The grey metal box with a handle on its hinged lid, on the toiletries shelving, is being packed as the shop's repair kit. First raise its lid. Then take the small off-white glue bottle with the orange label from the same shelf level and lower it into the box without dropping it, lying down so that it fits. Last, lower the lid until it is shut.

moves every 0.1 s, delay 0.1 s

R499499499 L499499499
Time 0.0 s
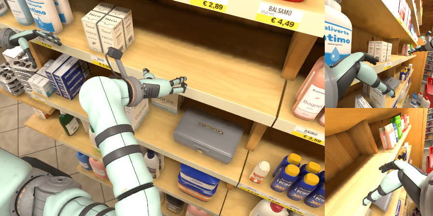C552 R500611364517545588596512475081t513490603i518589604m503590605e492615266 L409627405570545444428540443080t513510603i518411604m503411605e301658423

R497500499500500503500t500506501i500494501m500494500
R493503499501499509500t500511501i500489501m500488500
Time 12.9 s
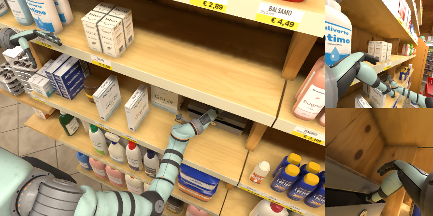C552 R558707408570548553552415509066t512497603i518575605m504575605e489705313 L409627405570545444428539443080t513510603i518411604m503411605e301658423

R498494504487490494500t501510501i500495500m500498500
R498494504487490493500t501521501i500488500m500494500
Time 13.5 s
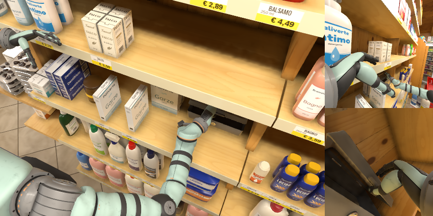C552 R557705411566553553532416544037t513516604i518562605m504569604e498694307 L409627405570545444428540443080t513510603i518411604m503411605e301658423

R499496501496496498500t499493500e505493500
Re502497500
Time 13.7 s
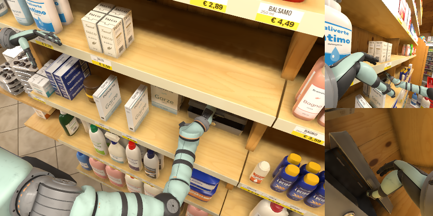C552 R557705412565555552528419551056t513504604i518572605m504573605e500691307 L409627405570545444428539443080t513510603i518411604m503411605e301658423

Ri500501500
Rt500502500
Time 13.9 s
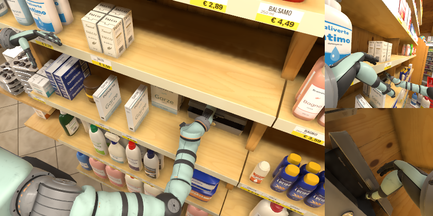C552 R557705412565555553526419552060t513500604i518573605m504574605e501690306 L409627405570545444428539443080t513510603i518411604m503411605e301658423

Rt500499500i500498500m500498500
R499497500501500499500t500503500i500498500m500499500
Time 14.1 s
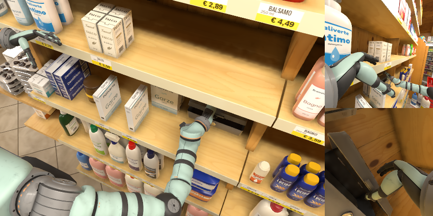C552 R557704412565555553526419552061t512500604i518573605m504574605e501690306 L409627405570545444428540443080t513510603i518411604m503411605e301658423

R499494500502500499500t500509501i500495500m500498500
R499492499503500499500t501517501i500492500m500496500
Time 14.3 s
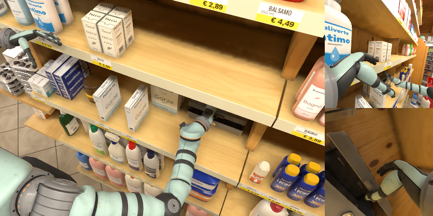C552 R557704412565554553526418552061t513498604i518572605m504573605e501691307 L409627405570545444428539443080t513510603i518411604m503411605e301658423

R499491499504500498500t501519500i500490499m500495499
R498493498504500497500t501517499
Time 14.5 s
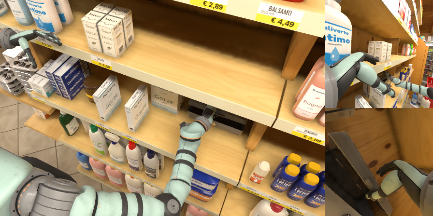C552 R557702412565552555525417549050t513506605i518567605m504570605e500692306 L409627405570545444428540443080t513510603i518411604m503411605e301658423

R498495497504500498500t501515499i500494500m500497500
R498497497503500499500t501514498i500493499m500495500
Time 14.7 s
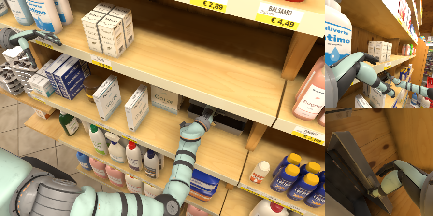C552 R557702412566549556523415547039t513514605i518562604m504568604e499693306 L409627405570545444428540443080t513510603i518411604m503411605e301658423

R497498497502500499500t501517496i500489498m500489499
Rt501517496i500489498m500488499
